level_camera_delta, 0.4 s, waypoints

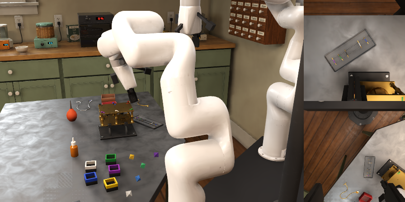R 142 223 1228, 0 100 0, -65 0 -76, 89. L -83 431 1226, 28 96 7, 24 0 -97, 1. Camera 561, 0 35 94, 100 1 0

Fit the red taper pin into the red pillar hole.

R500500500 L496500499500500500499
